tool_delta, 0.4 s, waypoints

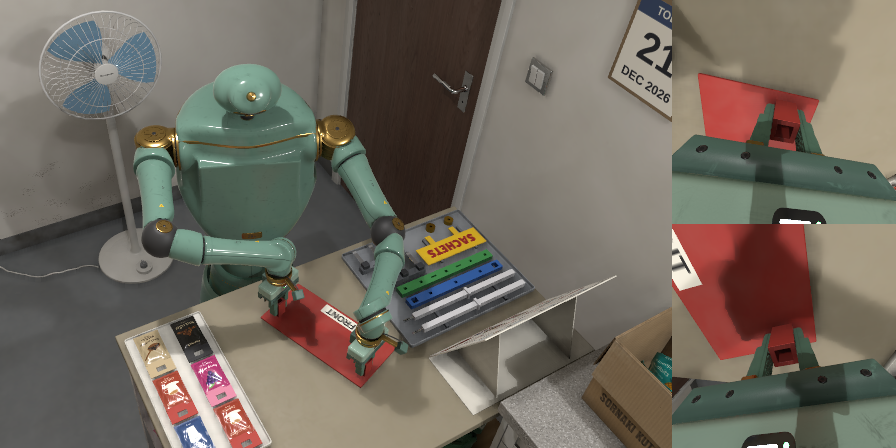R -57 1512 1202, 0 100 0, -61 0 -79, 28. L 171 1513 1024, 0 100 0, -61 0 -79, 28. Base. Camera 1543, 5 70 71, 100 -7 0

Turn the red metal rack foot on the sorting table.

R500506480501501496490 L500496479499500496490 B500500500
